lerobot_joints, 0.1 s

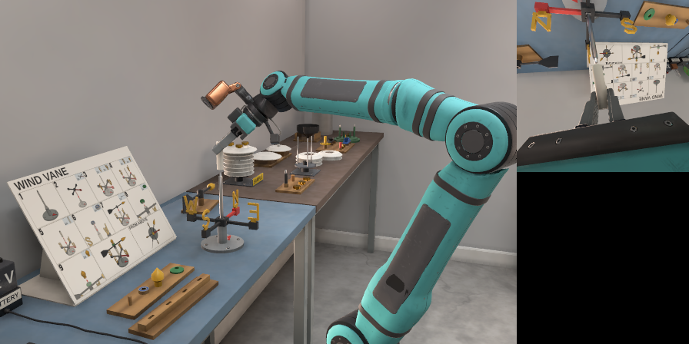R joints 20 -30 120 39 59 -57, 482 -29 1076, 67 32 -67, -44 90 0, 16. Camera -247 1070 1340, 47 -85 -24, -88 -48 -1
{"j1.pos": 20.4, "j2.pos": -30.0, "j3.pos": 119.7, "j4.pos": 38.7, "j5.pos": 59.3, "j6.pos": -57.2, "grip.pos": 15}

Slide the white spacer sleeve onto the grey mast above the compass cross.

{"j1.pos": 20.4, "j2.pos": -30.1, "j3.pos": 120.0, "j4.pos": 38.7, "j5.pos": 59.1, "j6.pos": -57.4, "grip.pos": 0}
